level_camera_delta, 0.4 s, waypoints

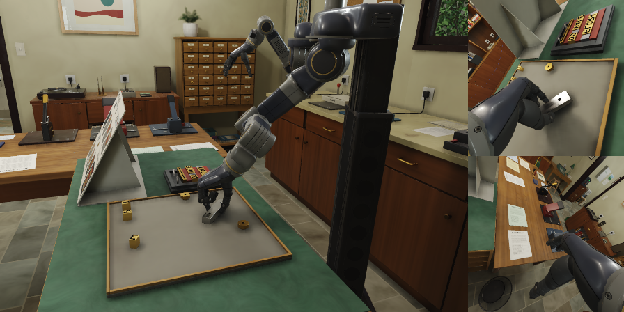R 20 134 1558, 0 100 0, -96 0 29, 96, tips 15 -12 123, 21 106 124, 4 106 125, -13 107 122, -28 104 102. L -43 419 808, 0 100 0, 93 0 -36, 11, tips 15 -28 124, 15 -65 126, 7 -43 74, -10 -40 66, -21 -39 60. Base. Camera 446, 1 32 95, 100 -2 0

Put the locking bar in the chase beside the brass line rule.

R500500500500499500500t500500500 L500497500500500500489t503471489i506531487m500500496r500500496l501500496 B500499500
